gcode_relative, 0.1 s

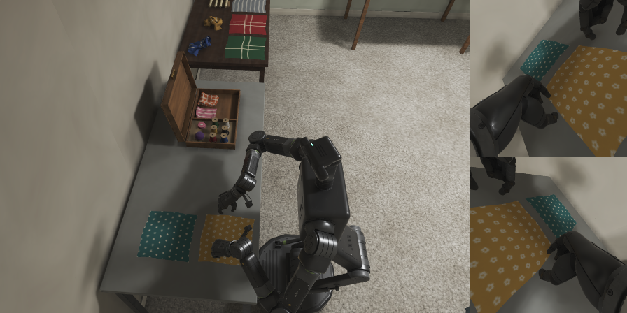R 407 -53 884, -1 0 -100, 94 34 -1, 24, tips 15 20 124, 15 74 126, 6 44 74, -10 40 66, -22 39 60. L 409 162 886, 0 0 -100, -92 38 0, 23, tips 15 -20 124, 15 -73 125, 6 -44 74, -9 -40 66, -21 -39 60. Base. Camera 286 742 2336, 6 -62 -78, -100 -7 -2

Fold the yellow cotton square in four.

T1 G91 G1 X-1.4 Y0.5 Z-5.8 A0.1 B0.0 C-1.4 S23.9
T2 G91 G1 X-0.2 Y0.4 Z-5.2 A0.0 B-0.1 C1.7 S23.0
